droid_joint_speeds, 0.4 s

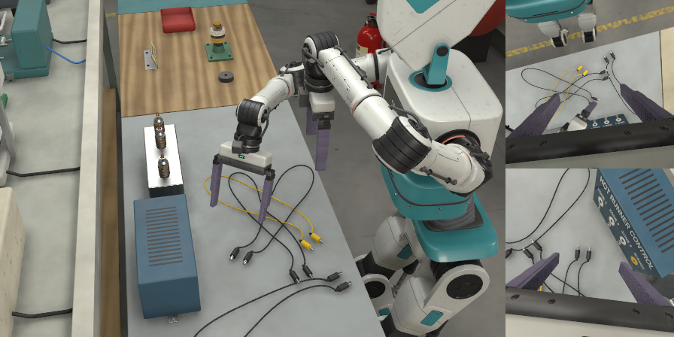R joints 80 7 -72 75 -106 84 6, 545 69 945, 18 29 -94, 86 -52 0, 128. L joints 133 30 -95 102 130 -99 72, 358 104 1157, 0 0 -100, 0 100 0, 128. Torso joints 346. Base. Camera 590 1292 2052, -5 -78 -62, -100 8 -1

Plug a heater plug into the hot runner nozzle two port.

[-0.06, -0.03, -0.04, -0.06, -0.04, -0.08, -0.05, 0.31, 0.00, 0.00, 0.00, 0.00, 0.00, 0.00, 0.00, 0.00, 0.000, 0.000, 0.000, 0.000]
